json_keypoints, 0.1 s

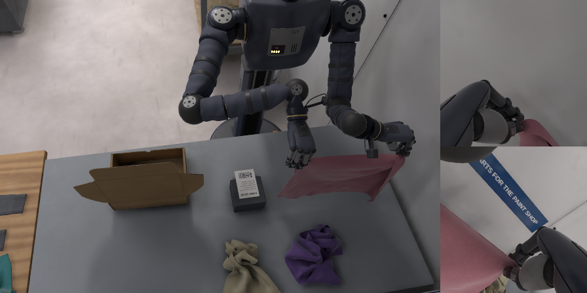R 569 -59 330, 37 -13 -92, 93 9 36, 0, tips 17 42 124, 22 52 126, 7 47 125, -13 47 122, -27 49 109. L 574 282 330, 23 51 -83, -4 -84 -53, 0, tips 16 -41 125, 23 -52 126, 4 -49 124, -12 -47 122, -27 -49 109. Base. Camera 956 -385 1196, -48 10 -87, 15 99 3
{"right": {"points": [525.0, -43.2, 440.6, 559.8, -60.4, 326.6, 578.4, -58.5, 333.8], "thumb": [17.4, 42.0, 124.4], "index": [22.3, 52.0, 126.2], "middle": [7.3, 47.2, 125.4], "ring": [-12.7, 46.6, 122.0], "little": [-27.2, 48.9, 109.3]}, "left": {"points": [546.4, 220.4, 429.3, 573.2, 273.5, 324.5, 574.0, 290.4, 335.2], "thumb": [15.7, -40.5, 125.0], "index": [22.9, -52.4, 126.3], "middle": [3.8, -48.9, 124.3], "ring": [-12.5, -46.8, 122.0], "little": [-27.4, -49.1, 109.3]}, "base": [0.0, 0.0, 0.000]}

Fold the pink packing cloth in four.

{"right": {"points": [524.1, -50.1, 420.5, 558.0, -60.7, 305.4, 576.5, -57.5, 312.3], "thumb": [19.5, 75.4, 106.3], "index": [18.8, 30.8, 116.0], "middle": [4.8, 38.3, 120.4], "ring": [-12.7, 47.0, 121.9], "little": [-27.1, 49.1, 109.3]}, "left": {"points": [545.1, 225.7, 411.2, 572.2, 271.9, 303.4, 573.6, 289.4, 313.1], "thumb": [19.6, -76.4, 106.3], "index": [18.3, -29.9, 115.8], "middle": [4.7, -41.6, 120.4], "ring": [-12.5, -47.6, 122.0], "little": [-27.1, -49.3, 109.2]}, "base": [-0.1, 0.0, 0.000]}
